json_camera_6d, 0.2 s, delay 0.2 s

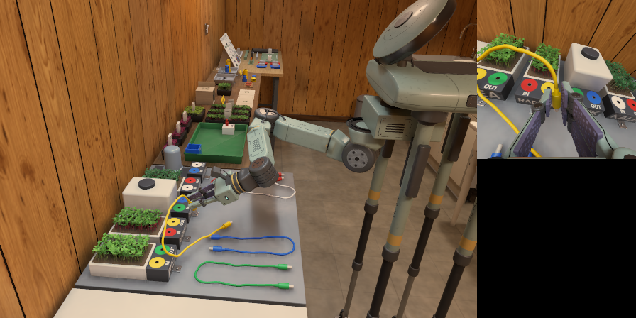R -137 134 1130, -86 39 33, 1 -63 78, 14. Base. Camera 751, 2 -89 -45
{"arm": {"position": [-0.137, 0.134, 1.130], "rotation": [-0.516, -0.668, -0.536, 0.012, -0.631, 0.775], "gripper": 0.014}, "base": [0.000, 0.000, 0.000]}

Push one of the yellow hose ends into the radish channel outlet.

{"arm": {"position": [-0.174, 0.139, 1.122], "rotation": [-0.218, -0.888, -0.405, 0.173, -0.444, 0.879], "gripper": 0.000}, "base": [0.000, 0.000, 0.000]}
